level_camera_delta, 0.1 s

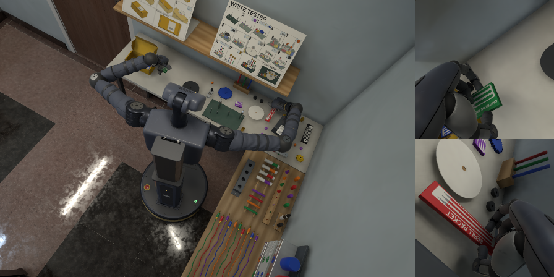R 635 1490 934, 20 92 34, -85 -1 52, 13, tips 17 27 106, 17 66 108, 6 45 63, -10 43 57, -22 41 52. L -116 1362 1081, 0 100 0, -41 0 -91, 21, tips 16 -22 107, 17 -72 107, 6 -45 63, -10 -42 56, -22 -42 51. Base. Camera 2324, 11 90 41, 99 -12 0

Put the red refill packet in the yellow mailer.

R476468489510510501497t500501499i500498499m500500502r500499501l500500500 L500500499500500500485t500493498i501507497m500500500r500500500l500500500 B500500500
